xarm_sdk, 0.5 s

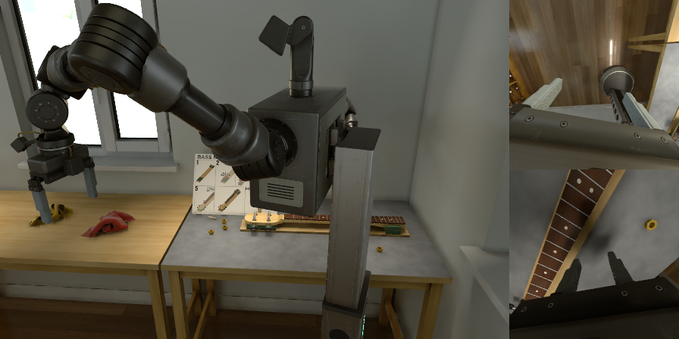R -51 -442 907, 0 0 -100, -88 48 0, 49. L 418 476 1332, 0 0 -100, 0 -100 0, 110. Base. Camera -228 969 1692, 37 -85 -38, -92 -39 -2
right.set_servo_cartesian([-50.9, -441.8, 906.9, -179.9, 0.1, -118.5])
right.set_gripper_position(378)
left.set_servo_cartesian([417.9, 475.5, 1332.2, 180.0, 0.0, 0.0])
left.set_gripper_position(850)
base.move(0.0, 0.0, 0.0)

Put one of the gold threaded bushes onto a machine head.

right.set_servo_cartesian([-149.3, -403.7, 905.0, -179.9, 0.1, -77.5])
right.set_gripper_position(300)
left.set_servo_cartesian([417.6, 476.0, 1332.3, 180.0, 0.0, 0.0])
base.move(-0.3, 0.0, 0.0)
